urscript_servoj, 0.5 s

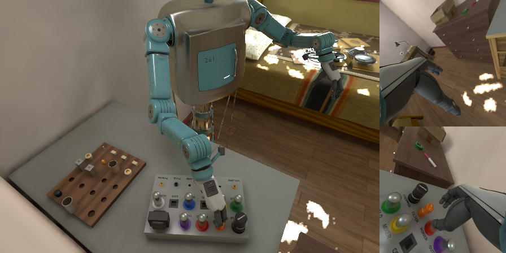R joints 42 18 -9 71 15 -72 10, 622 -327 153, 1 0 -100, 99 -13 1, 45, tips 15 18 124, 23 79 125, 6 77 125. L joints -9 55 18 122 51 -75 17, 397 423 205, 0 0 -100, -100 0 0, 96, tips 15 12 123, 21 -106 124, 4 -106 125. Torso joints 435. Base. Camera 862 -517 816, -64 32 -70, 47 88 -3
servoj([0.7363, 0.3164, -0.1563, 1.2470, 0.2535, -1.2539, 0.1678]) # right
rq_move(135) # right
set_thumb([0.015, 0.018, 0.124]) # right
set_index([0.023, 0.079, 0.125]) # right
set_middle([0.006, 0.077, 0.125]) # right
servoj([-0.1560, 0.9621, 0.3168, 2.1227, 0.8898, -1.3019, 0.2931]) # left
rq_move(0) # left
set_thumb([0.015, 0.012, 0.123]) # left
set_index([0.021, -0.106, 0.124]) # left
set_middle([0.004, -0.106, 0.125]) # left
set_torso([0.435])
set_base([0.000, 0.000, 0.0000])

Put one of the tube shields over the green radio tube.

servoj([0.4182, 0.5240, 0.0723, 1.6612, 0.3868, -1.4182, 0.1927]) # right
rq_move(137) # right
set_thumb([0.015, 0.017, 0.124]) # right
set_index([0.023, 0.076, 0.126]) # right
set_middle([0.006, 0.076, 0.125]) # right
set_base([0.000, 0.000, -0.0002])
